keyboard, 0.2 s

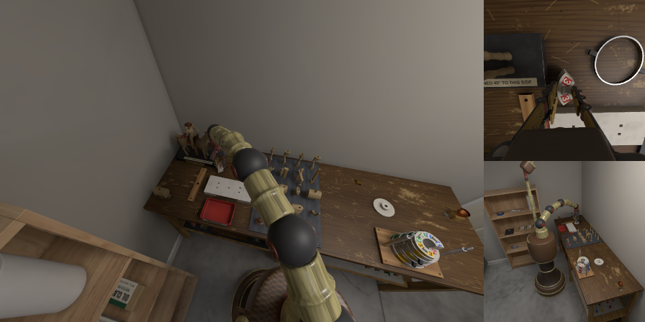R -132 884 650, 0 100 1, 98 0 -22, 30. Base. Head 16 52. Camera 1765, 0 79 61, 100 0 0

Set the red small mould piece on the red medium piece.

> d14 r43 s8 e3 x12
